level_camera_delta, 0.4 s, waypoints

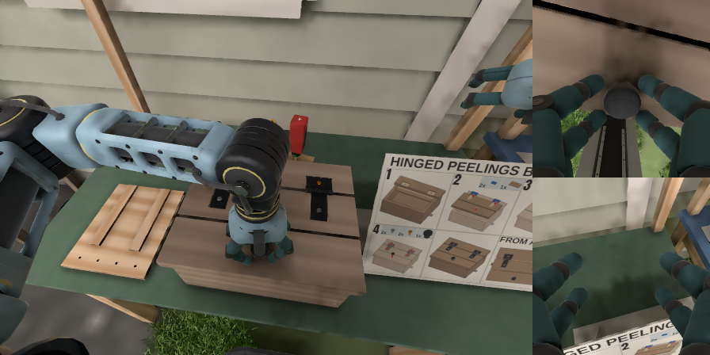R 408 220 374, 28 62 73, 94 -1 -35, 65, tips 19 -41 131, 19 41 131, -19 41 131, -19 -41 131. L -13 398 178, 0 100 0, 100 0 7, 28, tips 18 22 131, 19 -22 131, -19 -22 131, -19 22 131. Base. Head 8 49. Camera 582, 0 76 65, 100 0 0

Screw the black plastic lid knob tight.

R500500500500500500501i500500500m500500500 L500500500500369500501t500500500i500499500m500500500r500500500 B500500500
